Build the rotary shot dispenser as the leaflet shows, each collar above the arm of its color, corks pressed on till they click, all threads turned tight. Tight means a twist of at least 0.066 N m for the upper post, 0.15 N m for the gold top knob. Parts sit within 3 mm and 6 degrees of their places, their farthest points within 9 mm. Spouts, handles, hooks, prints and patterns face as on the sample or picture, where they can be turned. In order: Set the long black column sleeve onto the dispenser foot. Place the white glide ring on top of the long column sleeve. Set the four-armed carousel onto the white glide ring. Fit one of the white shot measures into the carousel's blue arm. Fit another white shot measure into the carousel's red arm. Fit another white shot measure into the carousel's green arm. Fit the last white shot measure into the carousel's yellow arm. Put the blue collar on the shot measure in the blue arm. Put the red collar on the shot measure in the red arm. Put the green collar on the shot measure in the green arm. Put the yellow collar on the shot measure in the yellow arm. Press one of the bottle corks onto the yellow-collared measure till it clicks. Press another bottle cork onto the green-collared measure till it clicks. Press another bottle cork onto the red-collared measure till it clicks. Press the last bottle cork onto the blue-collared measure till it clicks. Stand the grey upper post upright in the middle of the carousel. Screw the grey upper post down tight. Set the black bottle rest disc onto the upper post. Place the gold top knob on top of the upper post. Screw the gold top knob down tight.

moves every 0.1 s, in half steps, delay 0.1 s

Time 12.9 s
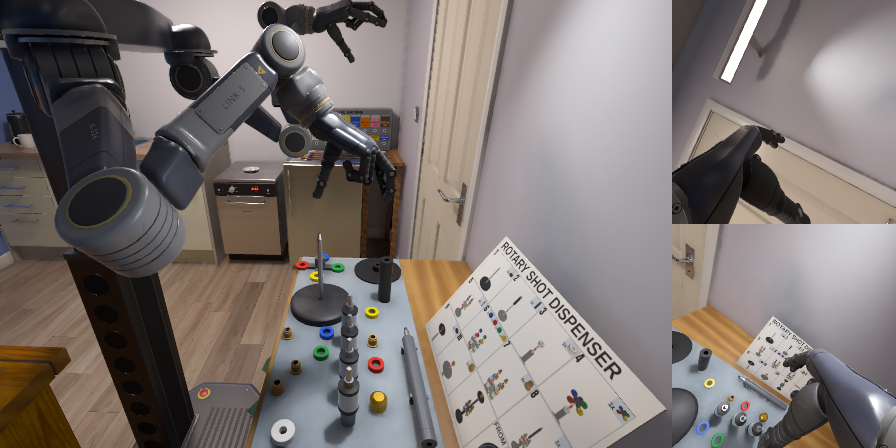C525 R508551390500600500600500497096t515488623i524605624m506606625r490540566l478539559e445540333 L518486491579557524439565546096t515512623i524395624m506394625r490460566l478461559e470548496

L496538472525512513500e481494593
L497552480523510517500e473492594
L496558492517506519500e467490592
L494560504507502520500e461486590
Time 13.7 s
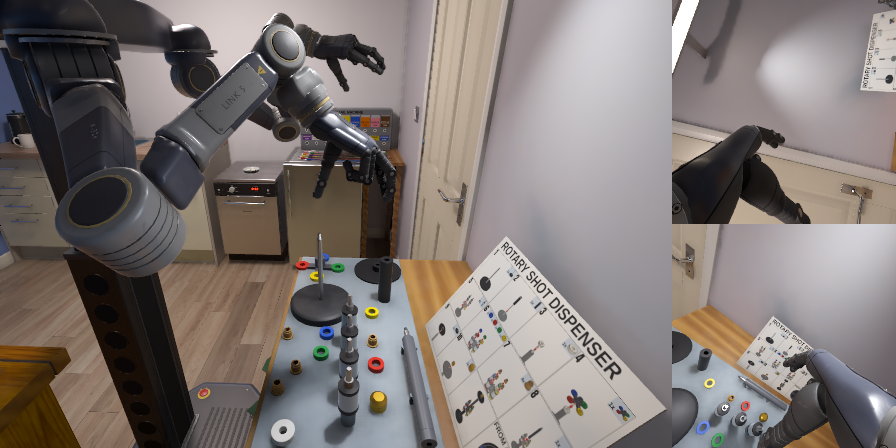C525 R508551390500600500600500497096t515488623i524605624m506606625r490540566l478539559e445540333 L516509489564570530429540557096t515512623i524395624m506394625r490460566l478461559e456542536

L484540529479486513500e445476561
L484540529479484513500e445478555
L482538529479484513500e446478545
L482538527479484511500e446480539
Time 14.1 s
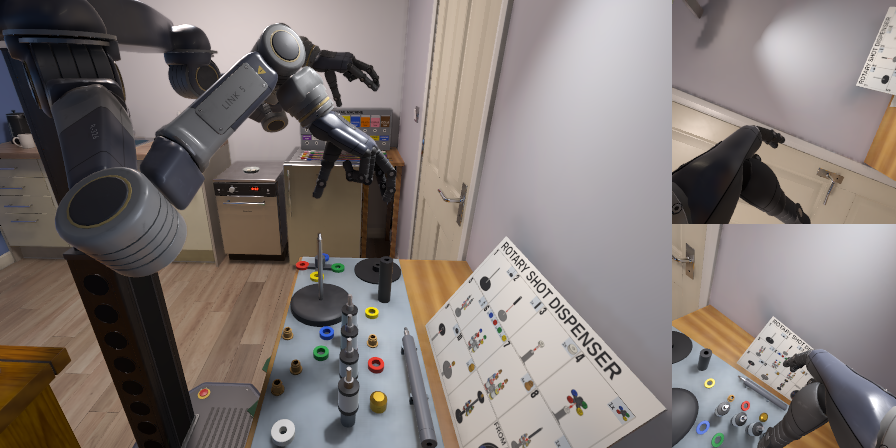C525 R507551390500600500600500497096t515488623i524605624m506606625r490540566l478539559e445540333 L513519496553581525419540542096t515512623i524395624m506394625r490460566l478461559e444537549

L481536525481484511500e450482533
L481532523483484511500e457484526
L481528521485486511500e461486522
L483526517486488509500e467488518
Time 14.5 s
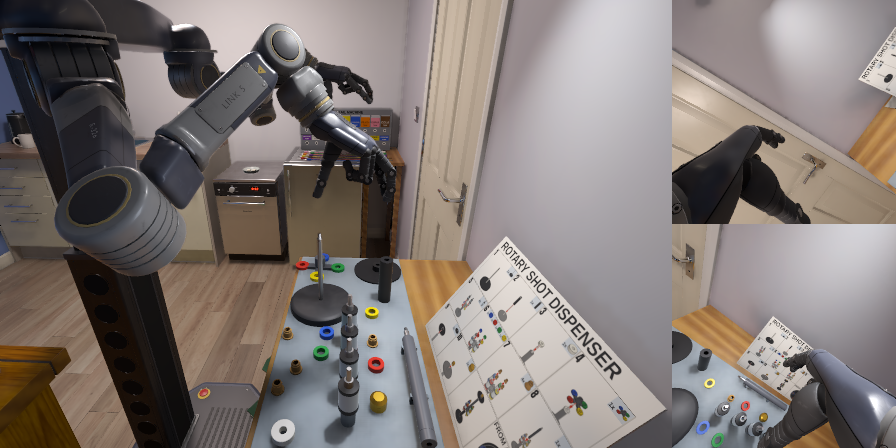C525 R507551390500600500600500497096t515488623i524605624m506606625r490540566l478539559e445540333 L508527501543588519411538526096t515512623i524395624m506394625r490460566l478461559e433533557

L487520515488490507500e473490514
L489516511490492507500e480492509
L490510507e486494505
L494504504498498502500e494496502
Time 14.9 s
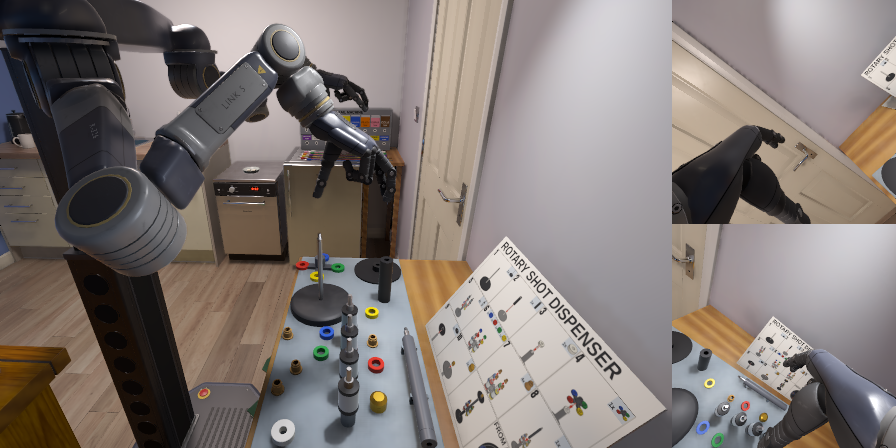C525 R508551390500600500600500497096t515488623i524605624m506606625r490540566l478539559e445540333 L506532504537592514408535516096t515512623i524395624m506394625r490460566l478461559e426531560

Le502498500
hold
hold
hold
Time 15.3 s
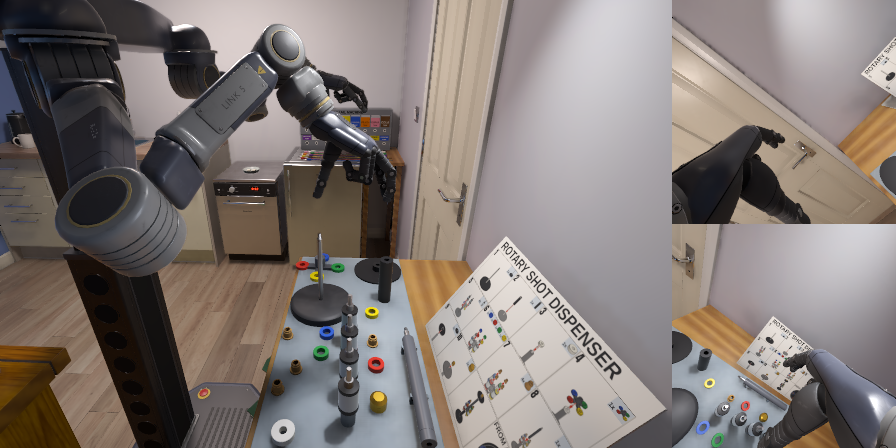C525 R508551390500600500600500497096t515488623i524605624m506606625r490540566l478539559e445540333 L506532504537592514408535516096t515512623i524395624m506394625r490460566l478461559e425530560

hold
hold
L494498498
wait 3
L496502496500502502500
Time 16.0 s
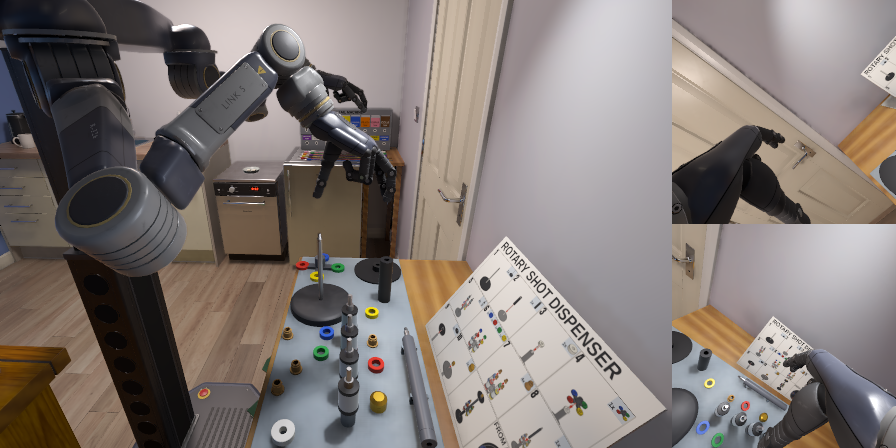C525 R508551390500600500600500497096t515488623i524605624m506606625r490540566l478539559e445540333 L505532504537592514408535516096t515512623i524395624m506394625r490460566l478461559e425530560

L491516488501508510500
L481538475501520520500
L468556460500532532500
L457562450498540538500e506500498
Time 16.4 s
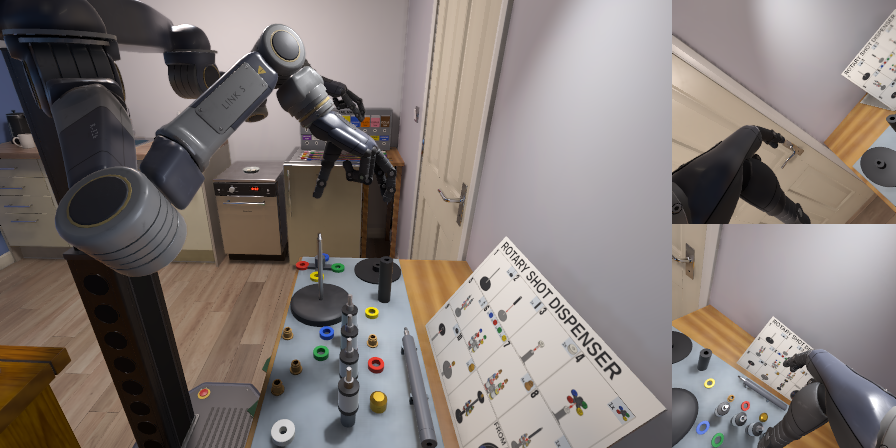C525 R508551390500600500600500497096t515488623i524605624m506606625r490540566l478539559e445540333 L502538500528595511407524526096t515512623i524395624m506394625r490460566l478461559e425531560

L451558447494544536500e502498498
L451544451492542533500e504502498
L458528460491534525500e506502498
L473514478495520514500e504502500
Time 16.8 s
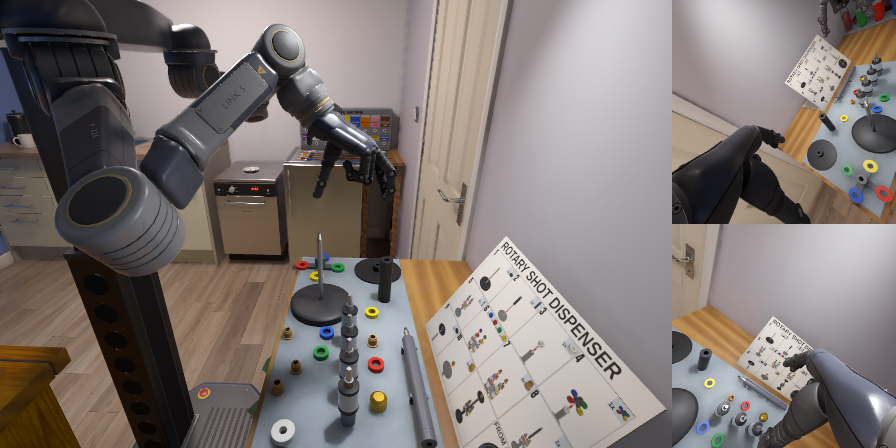C525 R508551390500600500600500497096t515488623i524605624m506606625r490540566l478539559e445540333 L492550489504600502416502554096t515512623i524395624m506394625r490460566l478461559e426531560

L487504491e502502500
L496500498e502500500
hold
hold
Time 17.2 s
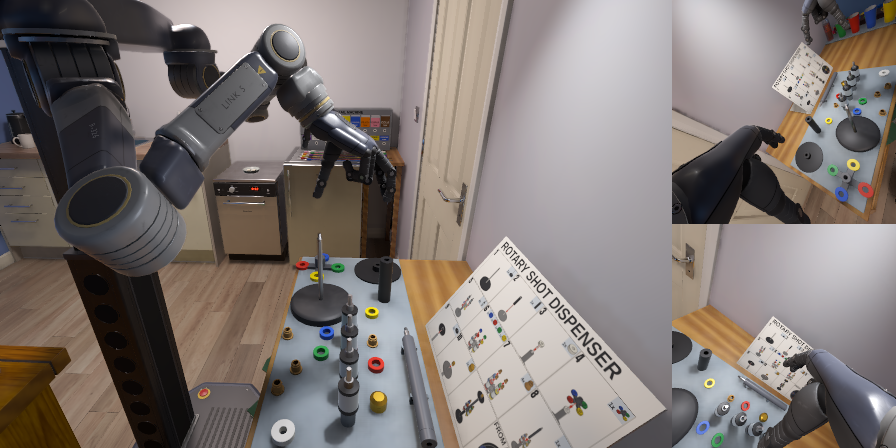C525 R508551390500600500600500497096t515488623i524605624m506606625r490540566l478539559e445540333 L489551487500600500419500559096t515512623i524395624m506394625r490460566l478461559e426531560

hold
hold
R500496508500498500500t500508501i500489501m500492500
R507496518500494500500t500512501i500485501m500488500
R516512535500488500500t500512501i500486500m500488500
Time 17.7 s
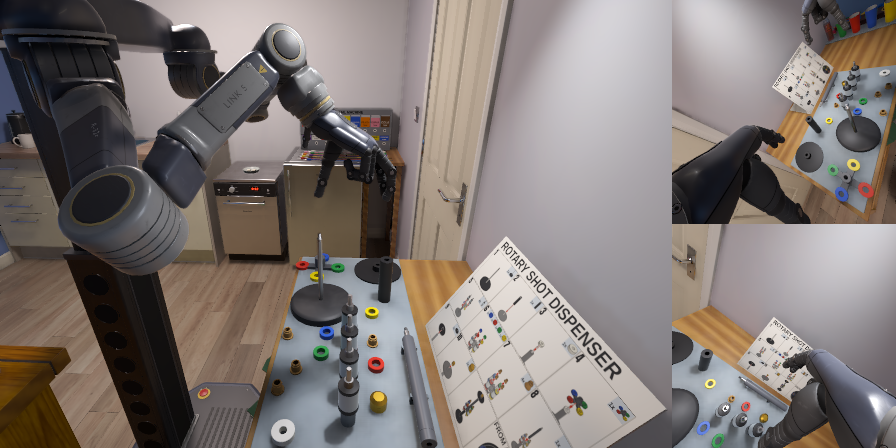C525 R508550391500600500600500499094t515492624i524599626m506602625r490540566l478539559e446539333 L489551487500600500419500559096t515512623i524395624m506394625r490460566l478461559e426531560

R525532551500484500500t500512500i500489500m500488500
R529548560500482500500t500513500i500488500m500488500
R532558566500480498500t500513500i500489500m500488500e520516531
R534564568500480498500t500511500i500495500m500489500
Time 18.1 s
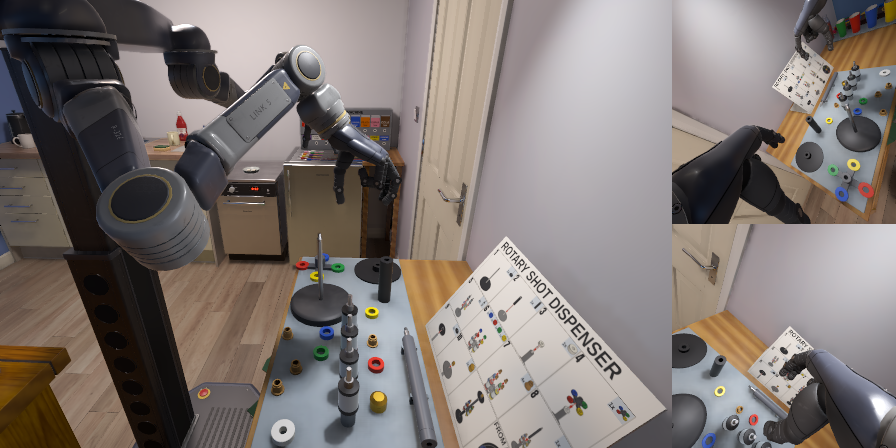C525 R514558403499600500599501511062t515508624i524583625m506587625r490540566l478539559e451541338 L489551487500600500419500559096t515512623i524395624m506394625r490460566l478461559e426531560

R534564566500480498500t500504500i500497500m500495500
R532566564500478498500t500503500m500496500
R532566562502480498500t500502500i500497500
R529570560502482498500t501511499i499493499m500494499r500501498l501501498e518514537
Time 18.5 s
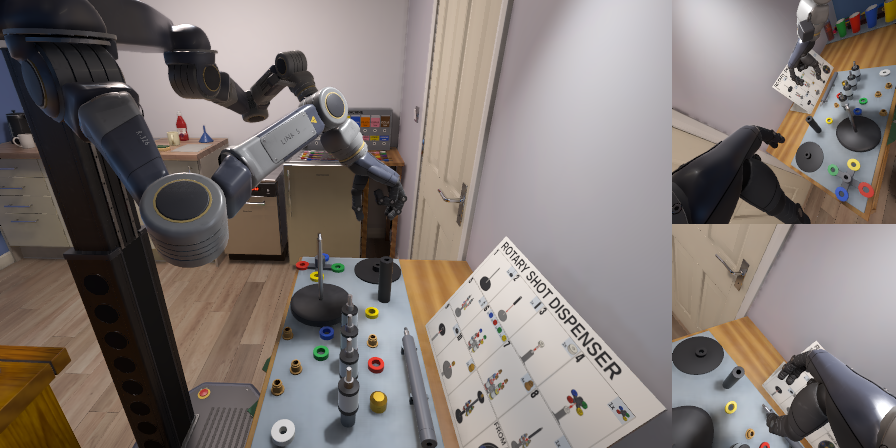C525 R522573417500600499596500527049t515515624i524578625m506579625r490540566l478539559e455545346 L489551487500600500419500559096t515512623i524395624m506394625r490460566l478461559e426531560

R529572558500482498500t500502500i500498500m500498500r500501500l501500500
R527574557500482500500t500499500i500502500m500501500r500500501
R525576551502484500500
R520578539502486498500i500502500
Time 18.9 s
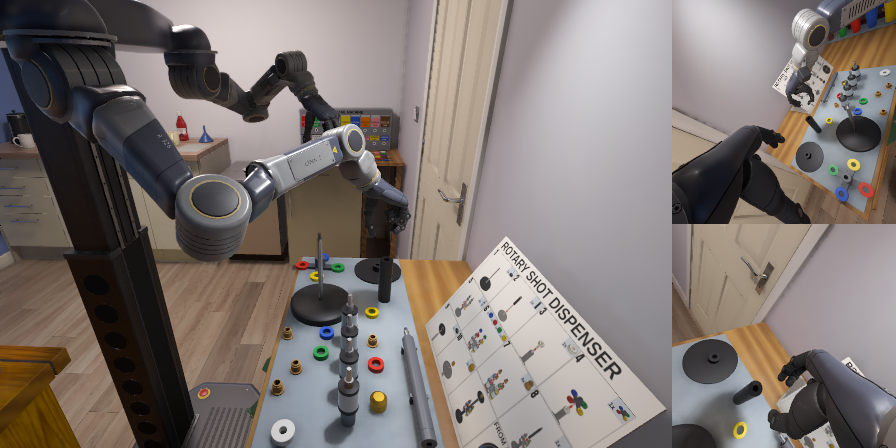C525 R529589430499600499592501540043t515518624i524576625m506577625r490540566l479539559e459548355 L489551487500600500419500559096t515512623i524395624m506394625r490460566l478461559e426531560

R514574527502490498500e502514528
R507556514
R502534504500498498500
R498516500
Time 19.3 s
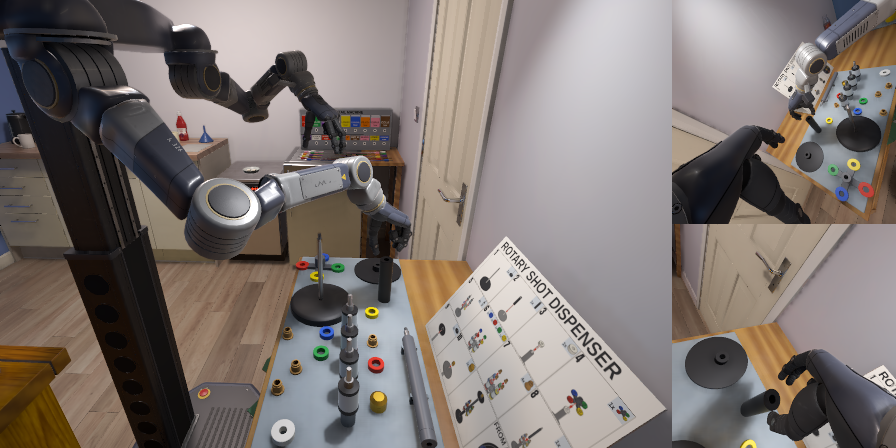C525 R532604436500600500589500545046t515517624i524577625m506578625r490540566l479539560e459551361 L489551487500600500419500559096t515512623i524395624m506394625r490460566l478461559e426531560

hold
hold
hold
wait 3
R496496496
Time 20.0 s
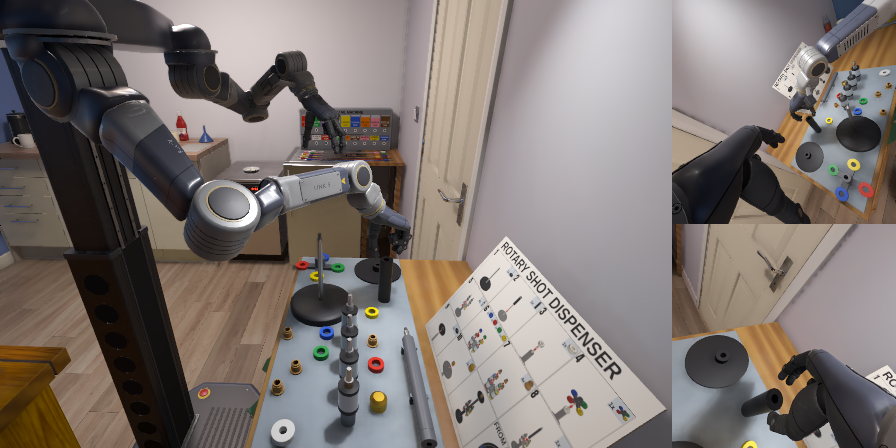C525 R532605436501600499589500546046t515516624i524577625m506578625r490540566l479539560e459552362 L489551487500600500419500559096t515512623i524395624m506394625r490460566l478461559e426531560

hold
hold
hold
R498512500
R496524500
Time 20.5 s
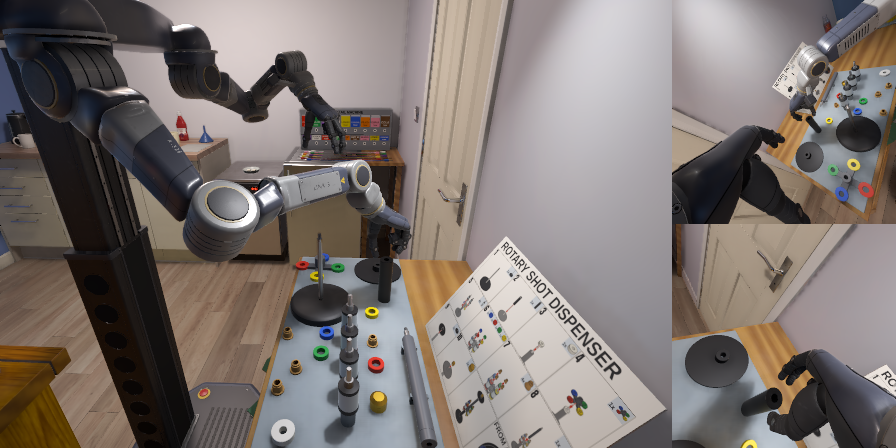C525 R532604436501600499589500546046t515516624i524577625m506578625r490540566l479539560e459552362 L489551487500600500419500559096t515512623i524395624m506394625r490460566l478461559e426531560

R496526500
R498522498
hold
hold
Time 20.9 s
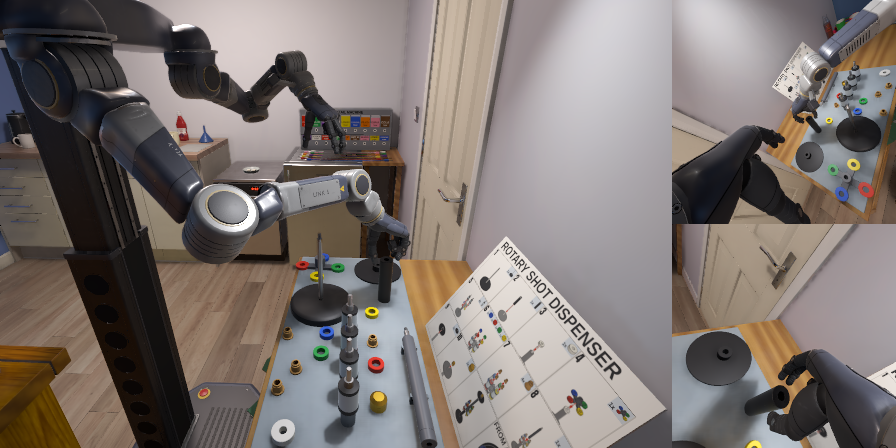C525 R531610436500600499589500546046t515516624i524577625m506578625r490540566l479539560e458554363 L489551487500600500419500559096t515512623i524395624m506394625r490460566l478461559e426531560

R498498498
hold
Rt500504500i500496500m500496500
Rt500505500i500495500m500495500
Rt500505500
Rt500504500i500495500m500495500
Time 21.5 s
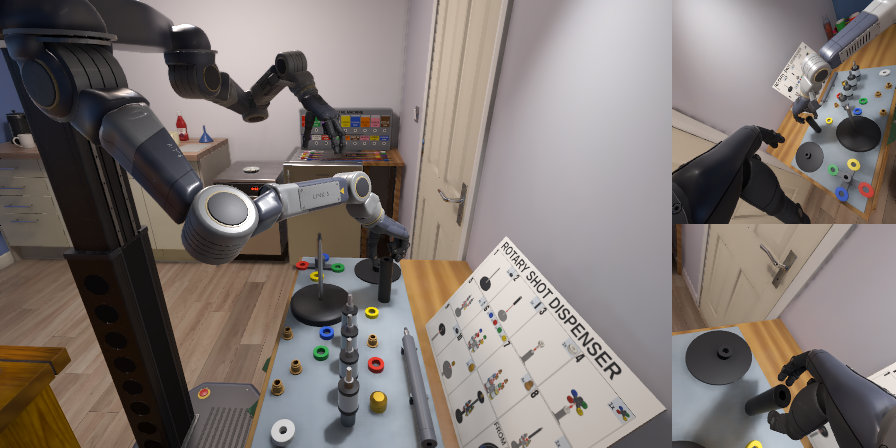C525 R532610436501600499589500546041t515519624i524574625m506575625r490540566l479539560e458554363 L489551487500600500419500559096t515512623i524395624m506394625r490460566l478461559e426531560

Rt500504500i500495500m500495500
Rt500504500m500495500
Rt500504500i500495500m500495500
Rt500504500i500495500m500495500
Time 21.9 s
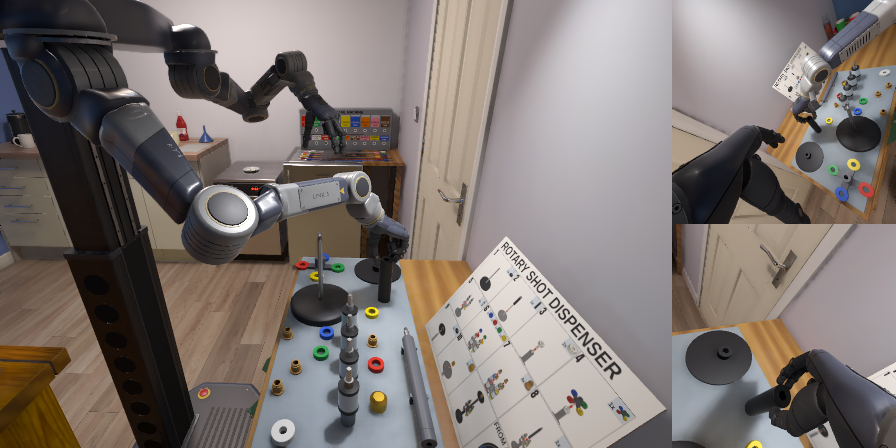C525 R532610436501600499589500546030t515524624i524569625m506569625r490540566l479539560e458554363 L489551487500600500419500559096t515512623i524395624m506394625r490460566l478461559e426531560

Rt500499500m501500500
hold
Rt500508498i500498499m500496498r500500499l500500499
Rt501517496i499495498m499492497r500500497l500500498
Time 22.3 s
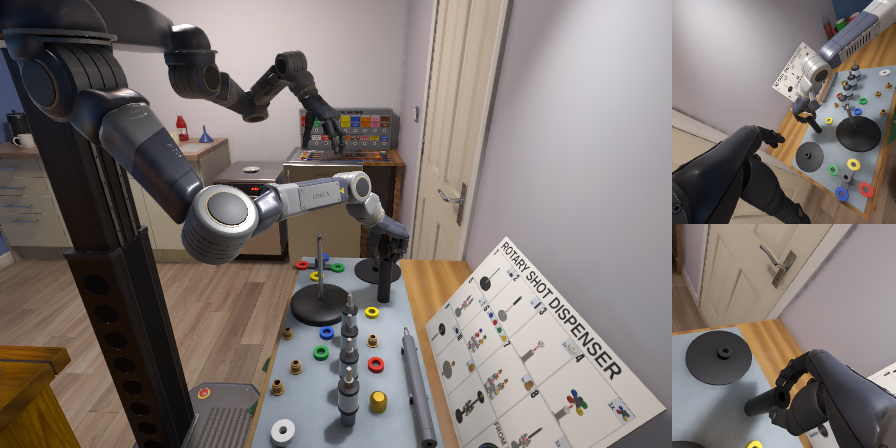C525 R532610436501600499589500546028t515523625i524565625m507568626r490540566l479539560e458554363 L489551487500600500419500559096t515512623i524395624m506394625r490460566l478461559e426531560

R496496498t501513497i499497499m499494498l501500497
R496484498t501513497i499495499m500493498r500500497
R496464498t501513497i499494499r500500497l501501497
R490438497m500492498r500500497e511480485
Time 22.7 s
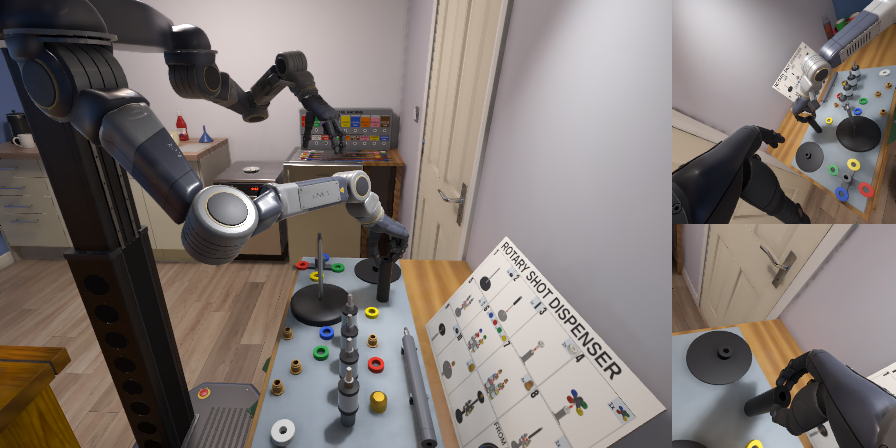C525 R531609436500600499589500546025t515527624i523565625m506567625r490540563l479539557e458554363 L489551487500600500419500559096t515512623i524395624m506394625r490460566l478461559e426531560

R480418495t501515496i499493498m500492497r500500497l500500498e511474479
R470408494t501517496i499492498m500491497r500500497l500500498e509474475
R459404492t501519494i499492497m500490496l500500498e507476476
R449408491i499492497r500501497l500501498e505478476
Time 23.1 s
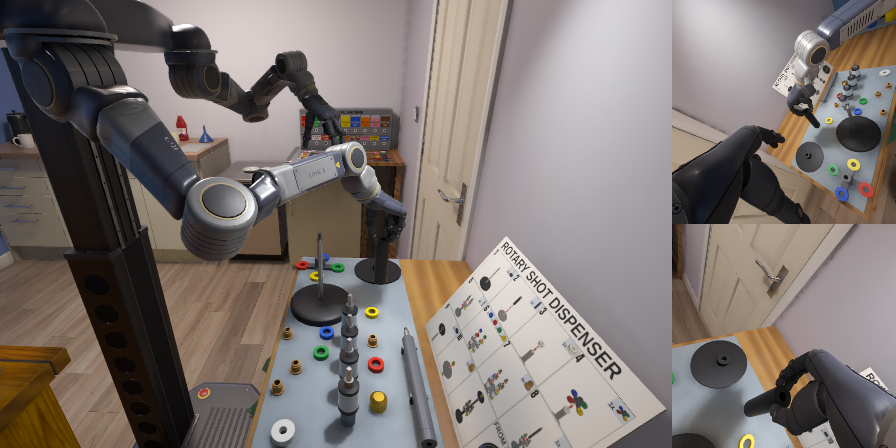C525 R528593435501600500589499546024t515526624i523564625m507567625r490540560l479539554e459550358 L489551487500600500419500559096t515512623i524395624m506394625r490460566l478461559e426531560

R443410491m499490496l500501498e503476478 L498498498
R439414489e503476478
R433420488e503476480
R429424486r500501499l500501499e503478482
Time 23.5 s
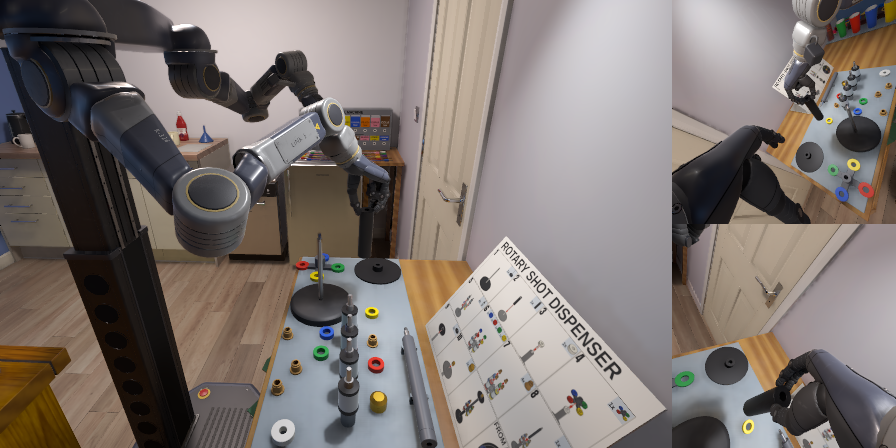C525 R516573433501600500589499546024t515527624i524564625m506567625r490541557l478541552e460545353 L489551487500600500419500559096t515512623i524395624m506394625r490460566l478461559e426531560

R425428486500500502500e503480484
R421436486e503482488
R421448486r499502499e503484490
R435468490e502490492
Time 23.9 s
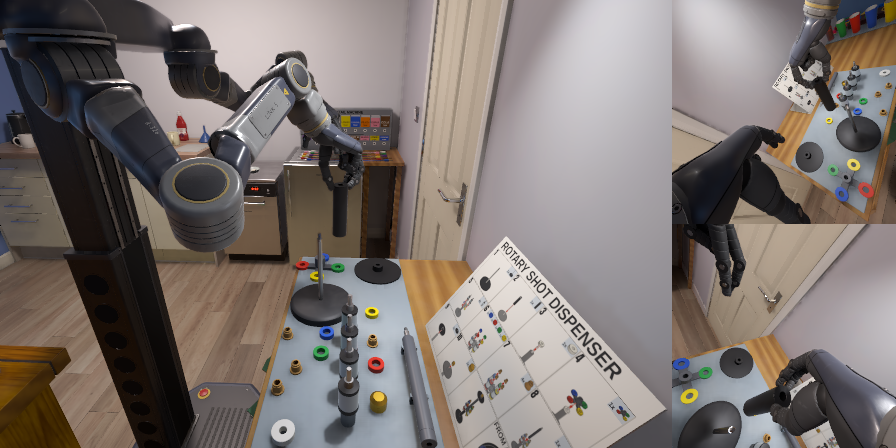C525 R500558430501600500589499545024t515527624i523564625m506567625r490541556l478542551e460541349 L489551487500600500419500559096t515512623i524395624m506394625r490460566l478461559e426531560

R454488493
R474504495
R490514499
R496510500
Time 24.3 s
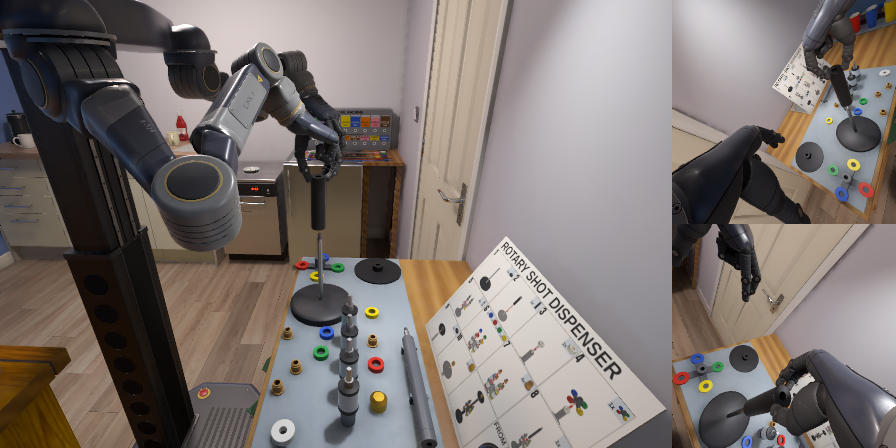C525 R490555429501600500589500545024t515527624i523564625m506567625r490543556l478542551e459540347 L489551487500600500419500559096t515512623i524395624m506394625r490460566l478461559e426531560

hold
hold
R500506498
R504514500498500498500
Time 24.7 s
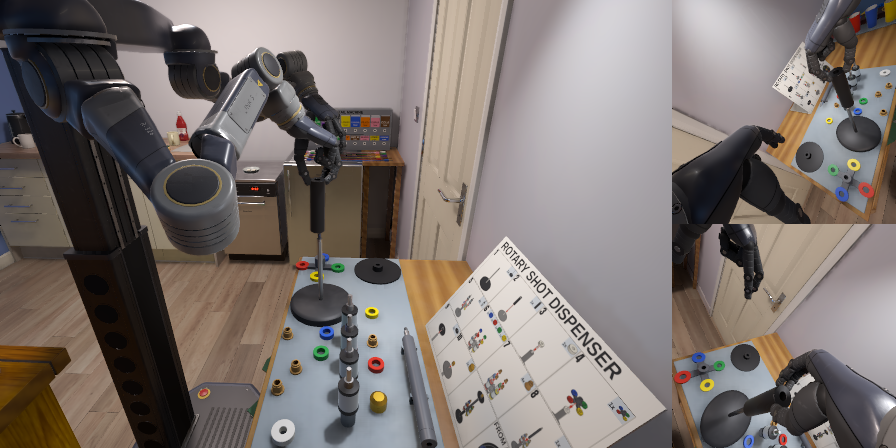C525 R490556429500600500589500546024t515527624i523564625m506567625r490543556l478542551e459541347 L489551487500600500419500559096t515512623i524395624m506394625r490460566l478461559e426531560

R502520500
R498522500
R498522498
R496520498
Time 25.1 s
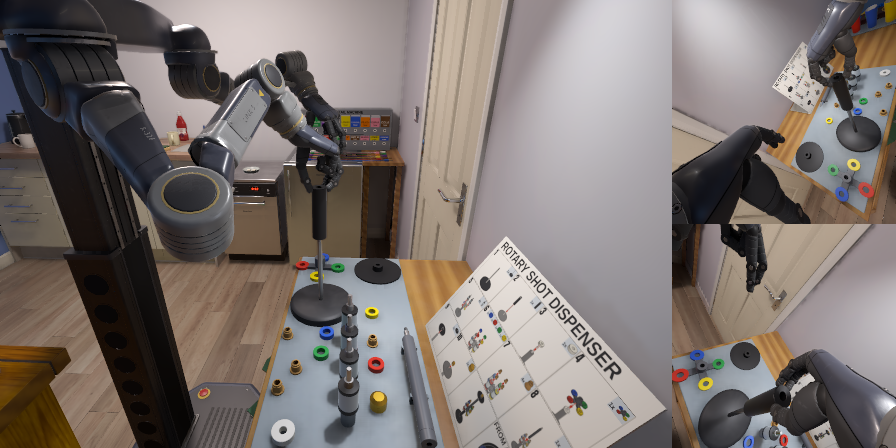C525 R491561429501600499589500546024t515527624i523564625m506567625r490543556l478542551e457543347 L489551487500600500419500559096t515512623i524395624m506394625r490460566l478461559e426531560

R496512498
hold
hold
R498526498
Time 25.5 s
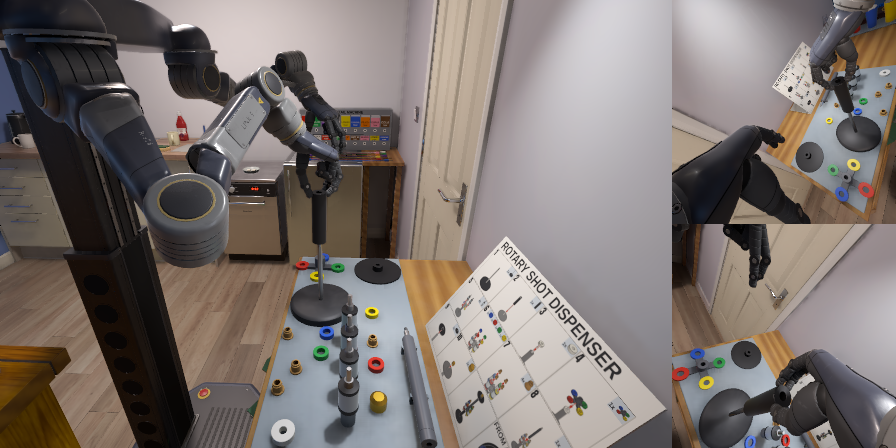C525 R490563429501600499589500546024t515527624i523564625m506567625r490543556l478542551e455545347 L489551487500600500419500559096t515512623i524395624m506394625r490460566l478461559e426531560

R500554498e471526490
R498576498e461534488
R498588498e453538491
R498594498e452540495
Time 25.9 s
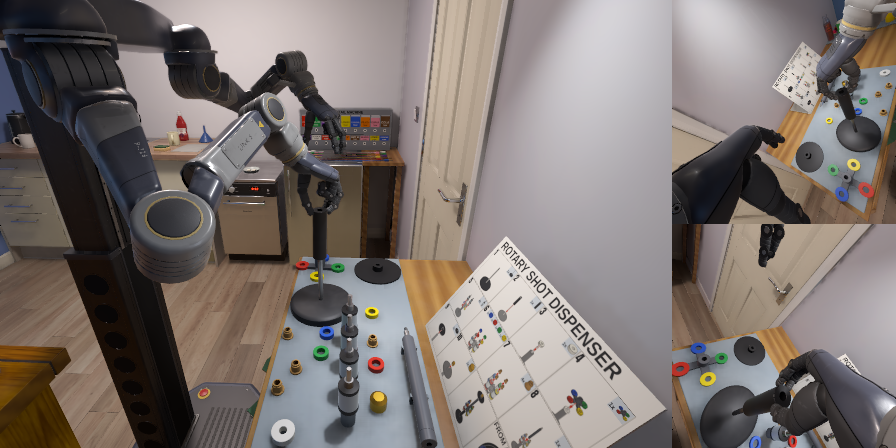C525 R491577429501600499589500546024t515527624i523564625m506567625r490543556l478542551e450550345 L489551487500600500419500559096t515512623i524395624m506394625r490460566l478461559e426531560

R498592498e454536497
R498592498e458530498
R500586498e464524500
R500566498e474518501
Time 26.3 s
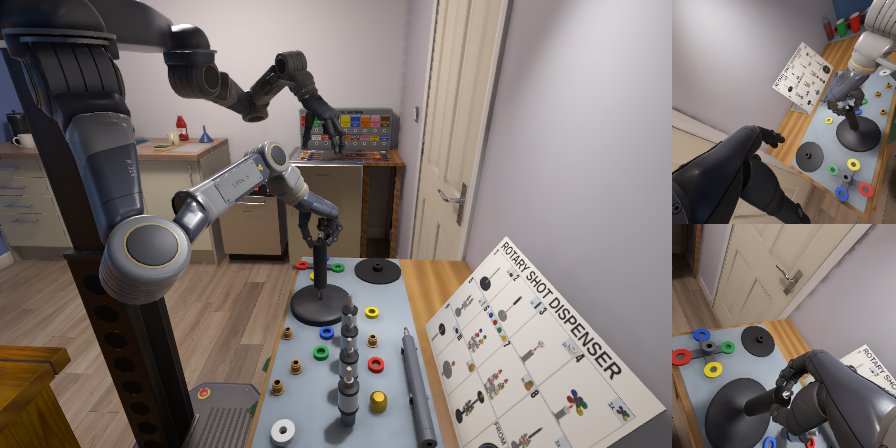C525 R490597429501600498589500546024t515527624i523564625m506566625r490543556l478542551e440558344 L489551487500600500419500559096t515512623i524395624m506394625r490460566l478461559e426531560

R500542498e484512501
R498520496
hold
R500500498
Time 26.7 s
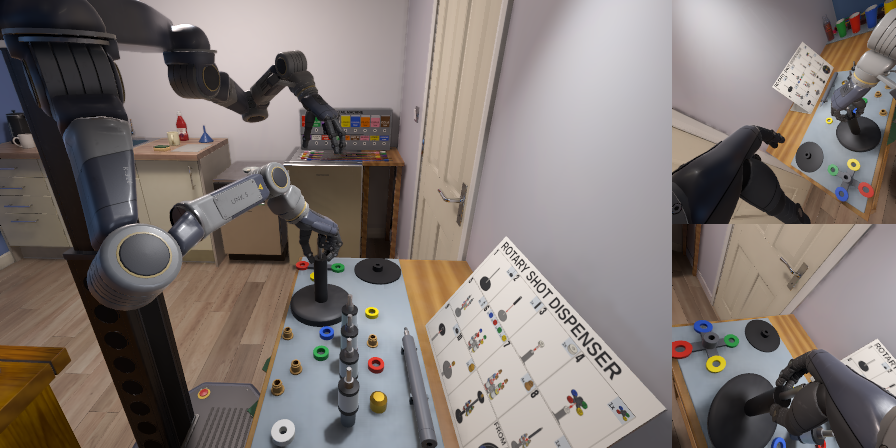C525 R490605429501600499589499546024t516527624i523564625m506566625r490543556l478542551e436561345 L489551487500600500419500559096t515512623i524395624m506394625r490460566l478461559e426531560

R500500498
Rt500514496i499494498m500492497
Rt500505499i500498500m500497499
Rt500499500i500501500m500501500
Rt500498500i500502500m500502500
Rt500497500i500504500m500504500
Rt500497500i500505500m500505500
Rt500488500i500513500m500512500r500498504l500499504
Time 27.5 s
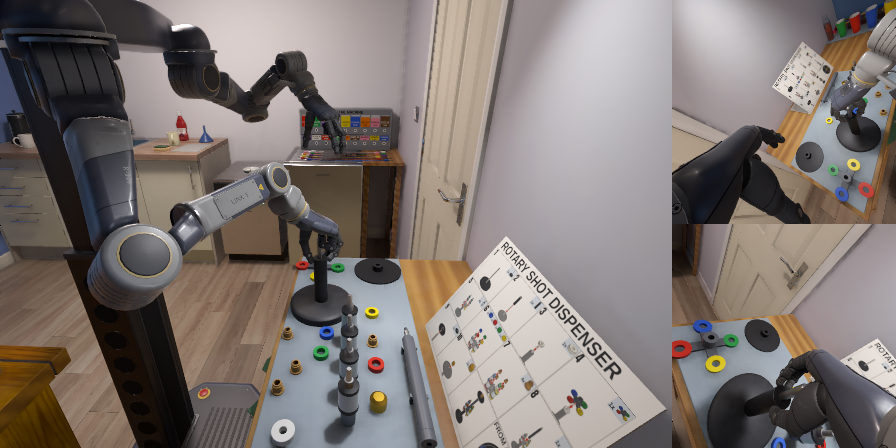C525 R491605429501600499589500546029t516523624i524566625m506568625r490543556l478542551e436561345 L489551487500600500419500559096t515512623i524395624m506394625r490460566l478461559e426531560

Rt500490500i500512500r500499504l500499503
Rr500498507l501498506
Rl500500503
Rr500500504l500500503
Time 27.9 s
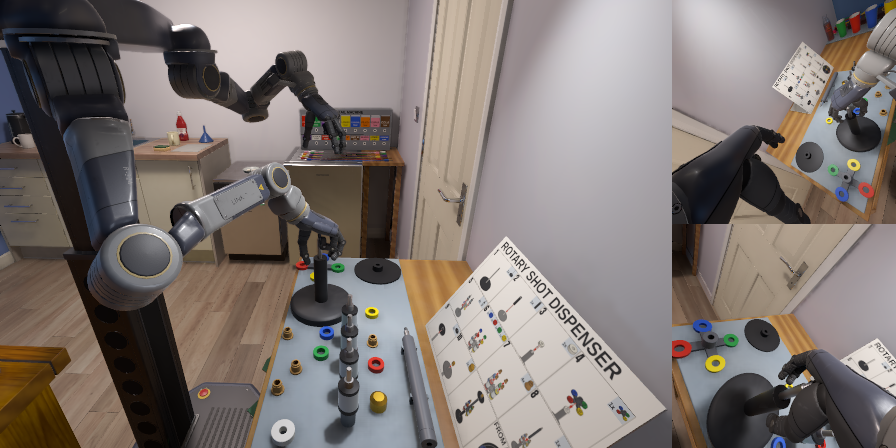C525 R491605429501600499589500545051t516513624i524579625m506580625r490541560l478540554e436561345 L489551487500600500419500559096t515512623i524395624m506394625r490460566l478461559e426531560

Rr500500502l500500502
R498496498r500500502
R498480500
R498460500r500500502l501500501
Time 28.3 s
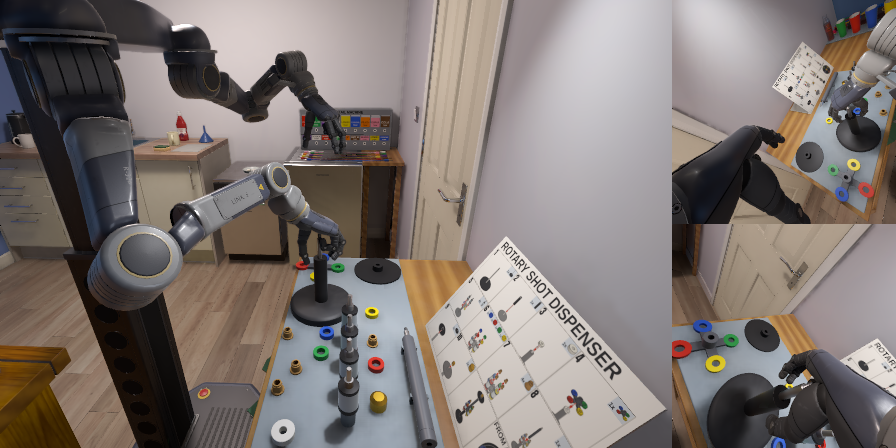C525 R491605429501600499589500546052t516513624i524580625m506580625r490541564l478540558e436561345 L489551487500600500419500559096t515512623i524395624m506394625r490460566l478461559e426531560

R496440500
R496428498e530478496
R496440492l500499501
R497464480
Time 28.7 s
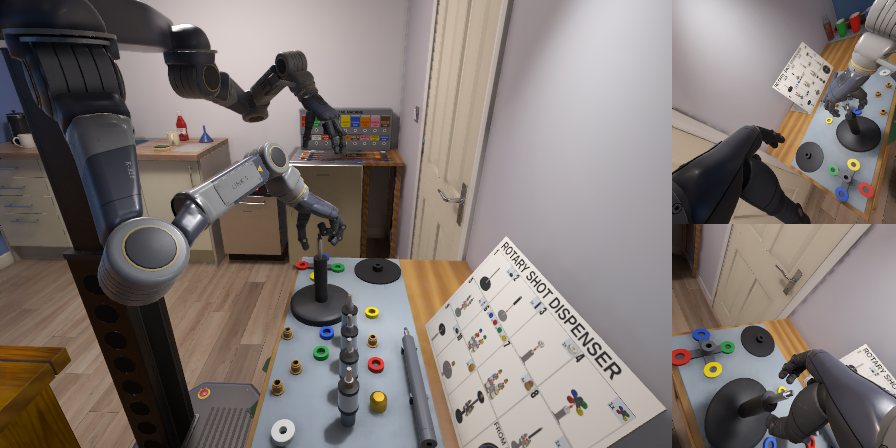C525 R491593429501600499589499545052t516513624i524580625m506580625r490541566l479540559e440558344 L489551487500600500419500559096t515512623i524395624m506394625r490460566l478461559e426531560

R497490450
R496510424
R493524404e418482437
R490532396e410474435
